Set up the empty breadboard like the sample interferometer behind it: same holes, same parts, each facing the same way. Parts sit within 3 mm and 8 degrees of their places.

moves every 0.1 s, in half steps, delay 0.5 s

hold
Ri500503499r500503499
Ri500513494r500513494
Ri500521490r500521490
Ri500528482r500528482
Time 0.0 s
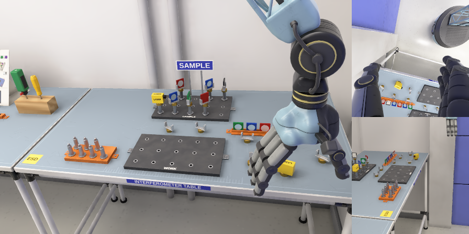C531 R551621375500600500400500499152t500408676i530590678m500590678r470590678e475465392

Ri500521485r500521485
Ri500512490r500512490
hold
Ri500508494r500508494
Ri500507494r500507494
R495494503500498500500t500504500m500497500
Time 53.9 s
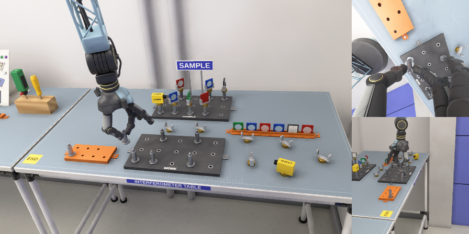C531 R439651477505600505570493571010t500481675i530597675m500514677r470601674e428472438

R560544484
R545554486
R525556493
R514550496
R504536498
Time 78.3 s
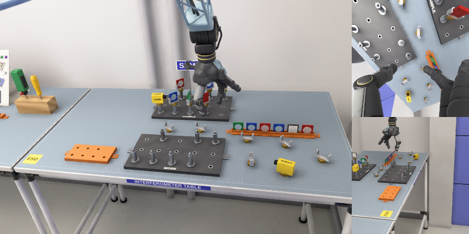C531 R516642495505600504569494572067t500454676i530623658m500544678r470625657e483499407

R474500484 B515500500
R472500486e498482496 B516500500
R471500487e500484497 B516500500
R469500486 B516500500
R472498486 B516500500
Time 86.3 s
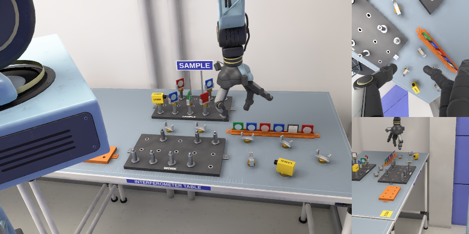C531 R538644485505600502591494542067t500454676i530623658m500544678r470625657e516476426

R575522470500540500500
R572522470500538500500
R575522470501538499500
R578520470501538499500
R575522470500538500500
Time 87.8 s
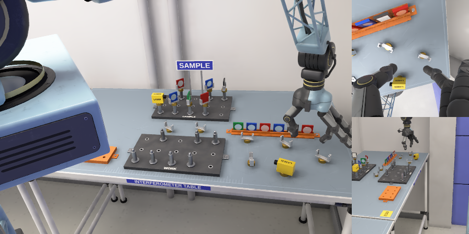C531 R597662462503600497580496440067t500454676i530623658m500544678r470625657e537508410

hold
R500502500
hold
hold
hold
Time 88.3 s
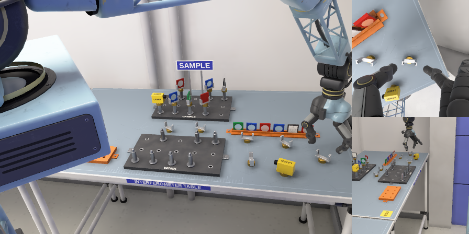C531 R606668459502600497569496427067t500454676i530623658m500544678r470625657e539519407

R500514500501502499500t500504500i500501499m500496500
R499526499501506499500t500505500m500495500
R497536500500506500500t500505500m500495500
R499532501500504500500t500505500m500495500
R500524500t500505500i500502498m500494500
R501514499t500505500
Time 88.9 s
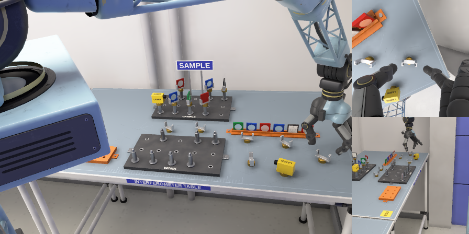C531 R606668459503600496568495427067t500454676i530623658m500544678r470625657e539520408

R500506500t500505500m500494500
R500504500t500506500m500494500
R500504500t500506500m500494500
Rt500501500m500499500
Rt500505498i500501499m500491497r500499501
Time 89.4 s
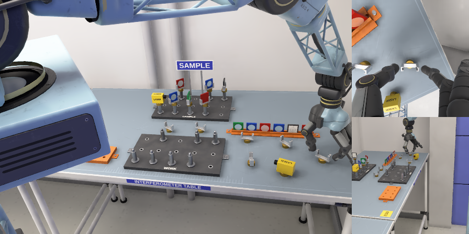C531 R606675459503600496566496425055t500460676i530622659m500538678r470625657e538527408

R499498499t500510497i500498502m500483495r500495504
R497486500t500514496i500494505m500478493r500491507
R492474500500498500500i500492507r500492507
R472466502500490500500t500514496i500491507r500492506
R448466502500480500500i500493505r500492506
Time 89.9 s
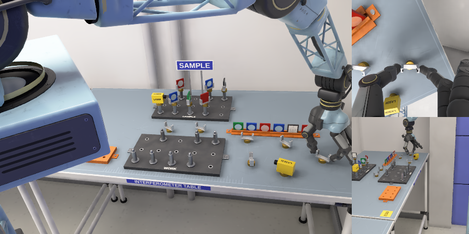C531 R606677459503600497566496425045t500464676i530622660m500533679r470625657e538529408

R418470505500470500500i500495504r500492506
R398474506499464501500r500492505e487414515
R387480504499460501500
R386480505499460501500r500497501
R383482505499460501500r500496502
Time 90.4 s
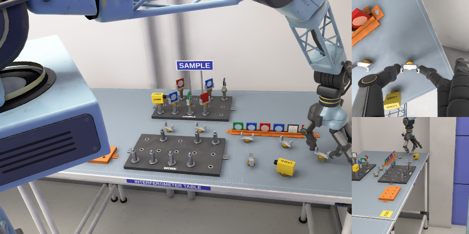C531 R604673459503600497568496426042t500465676i530614666m500531678r470616664e538522409

R384478506499460501500r500494503
R384480506500460503500r500493504
R386480505500458503500
R385480502499458501500r500496502e458454535
R384480504499460501500e451456540
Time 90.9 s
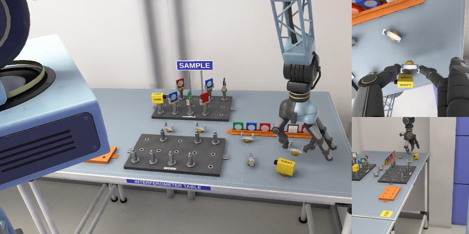C531 R579667460504600498587495451042t500465675i530607671m500531678r470605672e534501414

R384480506499460501500e444460544
R384480506499460501500e437460546
R386480505499460501500e430460548
R386480505500460500500r500498500e428466548
R386482505500460500500e421468550
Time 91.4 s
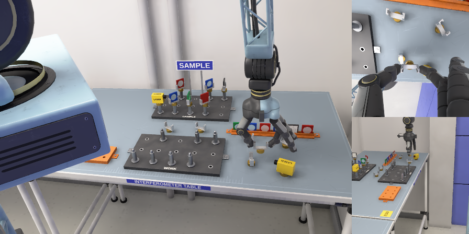C531 R547661461505600500599495489042t500465675i530606671m500531678r470598675e520483425

R387482504499460501500
R395484503499464501500
R410488505499468501500
R428498503500476500500
R448508502500482500500
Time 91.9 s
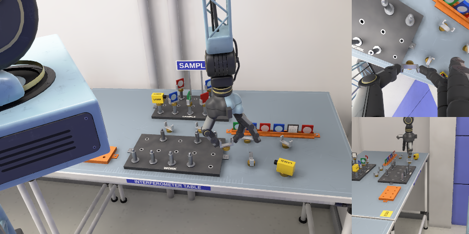C531 R518656462505600502597495524042t500465675i530606671m500531678r470595676e501474438

R470514500499490501500
R487516499499496501500
hold
hold
hold
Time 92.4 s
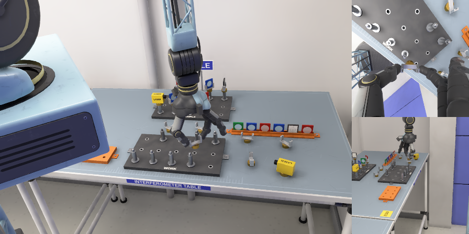C531 R496654463504600503587495548042t500465675i530606671m500531678r470594676e485470446

hold
hold
R503506500
R503512500501500501500
R503516500
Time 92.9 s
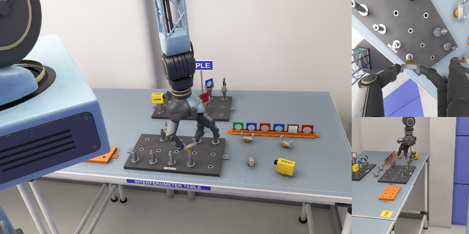C531 R492656463503600502585496552042t500465675i530606671m500531678r470594676e482472449

R501514501
R500512500
R499510499
R501508499
R500508500
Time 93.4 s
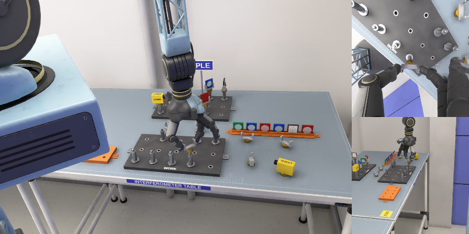C531 R493657463503600502585496552042t500465675i530606671m500531678r470595676e483474449

R500504500
hold
hold
R500502500t500507498i500501499m500489497
R500504500t500501500i500501500m500499500
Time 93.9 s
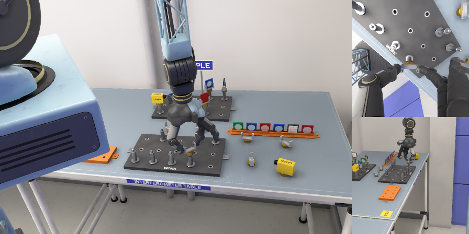C531 R493661463503600503585496552042t500465675i530606671m500531678r470595676e483477450

R500506500t500499500m500501500
R500506500i500502499
R500502497t500499500m500500499
Rt500499500m500501500r500502499
R500496500t500495500i500502499m500505500r500504498
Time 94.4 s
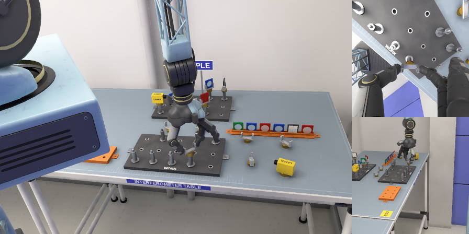C531 R493662463503600503585496552043t500465675i530605672m500531678r470595676e483477450

R500494500t500490500i500509493m500510500r500516491
R500484500t500489500i500513490m500511500r500520489
R501472499t500493500i500510492m500508500r500517490
R509454502500510500500i500509493r500512492
R520444505500520500500m500501500r500510492
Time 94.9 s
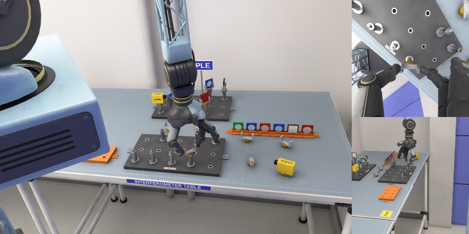C531 R493662463503600503585496552048t500463676i530607671m500534678r470596675e482478451

R542450508500530500500r500509493
R563466511499534501500i500505496
R577486515499536501500i500505496
R586502518500538500500i500505496
R583512518500538500500i500505495
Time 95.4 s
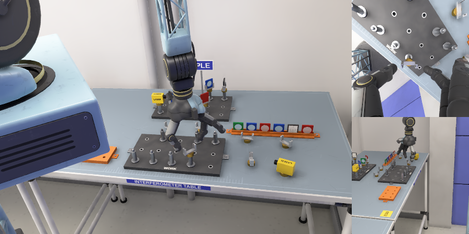C531 R494655464503600503587496549067t500454676i530615665m500544678r470617663e483473448

R583514518500538500500i500504496e561534471
R583516518500540500500i500504496e552532474
R586518515501540499500e547536478
R583516518501538499500e541536481
R583516518501538499500
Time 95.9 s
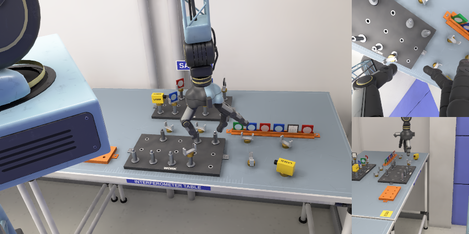C531 R511650467504600501598496520067t500454676i530621661m500544678r470624657e497468439

R585516519500538500500
R584518517500538500500i500505496
R583516518501538499500
R584516517501538499500
R583516518501538499500i500501499
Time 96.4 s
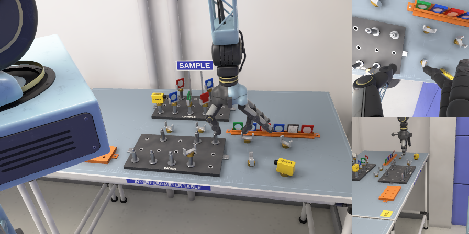C531 R532654472504600499599496486067t500454676i530621660m500544678r470624657e510477432

R584518517499538499500
R583518518500538497500e521558495
R585516519501538499500e521560492
R582518517501538499500e518564492
R576520514501536499500
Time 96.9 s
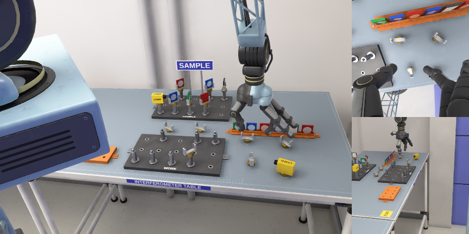C531 R553658477503600498588496453067t500454676i530625657m500544678r470624657e518488429

R562524512501528499500
R546524509501520499500
R526522504500512500500
R511516502
R501510501
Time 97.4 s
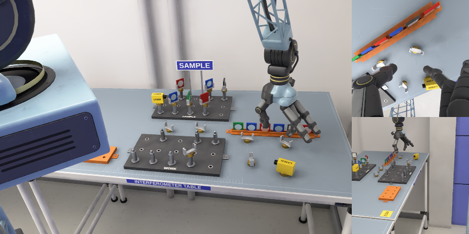C531 R574663481502600496567496426067t500454676i530625657m500544678r470624657e523504427

R500504500500500497500
hold
hold
hold
R497512500500502500500t500503500m500497500
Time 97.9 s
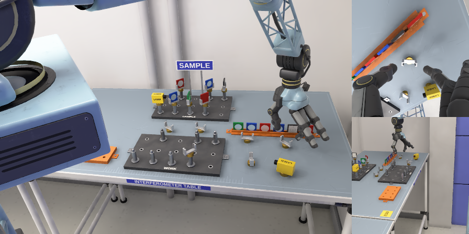C531 R582668483501600496557496418067t500454676i530625657m500544678r470624657e525517426

R497524500500506500500t500505500m500495500
R497534500
R503530500t500505500m500495500
R501522499t500505500m500495500
R501512499t500505500m500495500
R500506500t500505500m500495500
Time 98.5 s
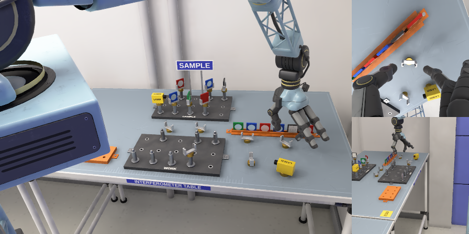C531 R582669483503600496556495418067t500454676i530625657m500544678r470624657e525517427

Rt500505500m500495500
R499504499t500505500m500495500
R500502500501502501500t500505500m500495500
Rt500502499m500497499
R501502499500500500500t500506498i500496503m500489497r500497503
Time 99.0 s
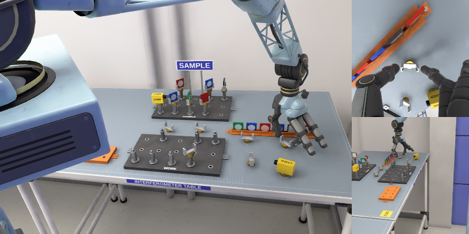C531 R582676483502600496555495416052t500461676i530625657m500536678r470624657e524525427

Rt500511497i500493506m500481494r500493506
R500498500t500513497i500493506m500479494r500493506
R499486499t500513497i500492506r500492506
R497472500500498500500t500514497i500492506r500492506
R490454502500486500500i500492506r500492506
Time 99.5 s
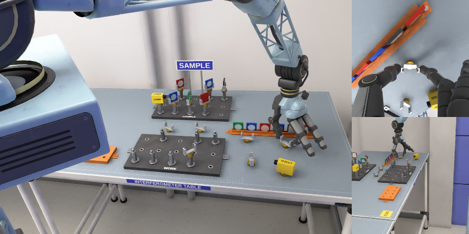C531 R582676483502600496554496416045t500465676i530625657m500533678r470624657e524525427

R480442504500474500500i500492505r500492505
R462440506500466500500i500492505r500492505
R445448510500464500500i500492505r500493504
R433462512499462501500i500492505r500492504
R428474511499462501500i500492504e486450509
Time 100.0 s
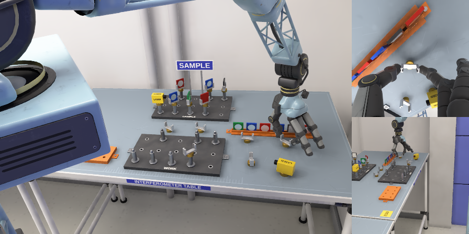C531 R582674483502600496555496416042t500465675i530615665m500531677r470615665e524522427

R427484513499462501500i500495503r500494503e484458509
R424488513499462501500i500497501r500494503e479460511
R423490514500460500500i500497501
R423490514499462501500
R423490514499462501500i500497501
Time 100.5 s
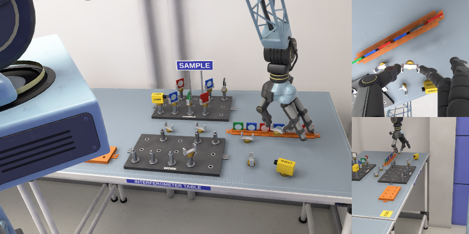C531 R572661485504600498576496435042t500466676i530604672m500531678r470604672e522504429

R424490513499462501500
R423492511499462501500
R426490514501462501500
R424490513500462500500
R424490513500462500500
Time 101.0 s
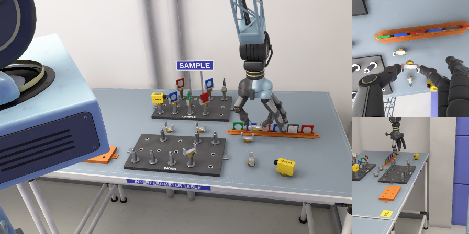C531 R552658488504600498593495464042t500466676i530596676m500531678r470596676e516494432

R423490514499462501500
R424490513499462501500e477482511
R426490514499462501500e474484514
R426490514500462500500e471482514
R426492514501462501500
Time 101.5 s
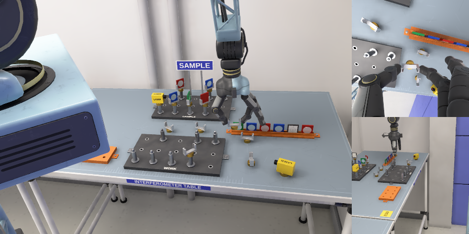C531 R534656491505600500600495497042t500466676i530595676m500531678r470595676e509487437

R428496511500464500500
R441502509499470501500
R454510507499478501500
R475516504500488500500
R490516502
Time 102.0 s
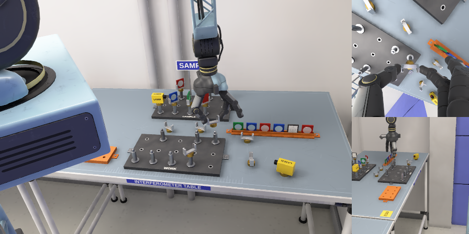C531 R514654495504600501595496531042t500466676i530595676m500531678r470595676e501482441

hold
hold
hold
R501500499
hold
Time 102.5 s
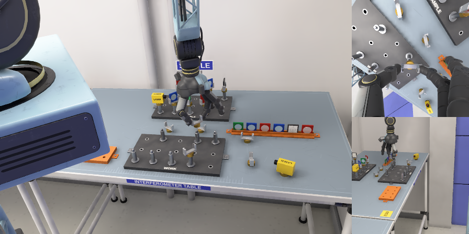C531 R501655497504600502585496552042t500466676i530595676m500531678r470595676e495482445

R501504499501498501500
R501508499500498503500
R500512497
R501514499
R500514500
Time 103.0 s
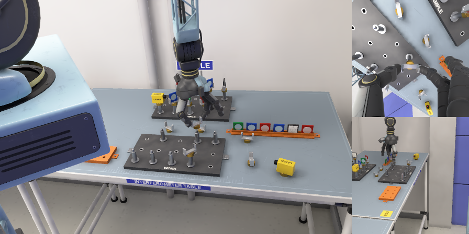C531 R501656497504600502585496552042t500466676i530595676m500531678r470595676e495483446

R500512500
R500510500
R500508500
hold
hold
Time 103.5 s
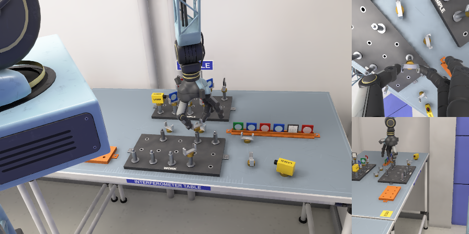C531 R501659497503600502585497553042t500466676i530595676m500531678r470595676e496485445

R501500499
hold
hold
R500500500t500510498m500485496
R500504500t500503499m500495499
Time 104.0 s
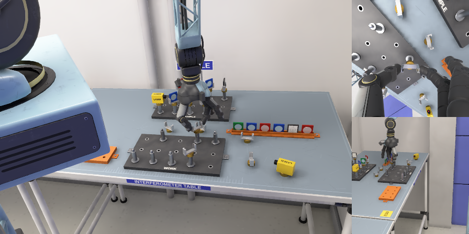C531 R501661497503600502585497553042t500466676i530595676m500531678r470595676e496487446

R499506499t500499500m500501500
R499506499
R501502499t500499500
R501500499t500499500m500501500
R500496500t500497500m500502500
R500494500t500492500i500510495m500507500r500510495
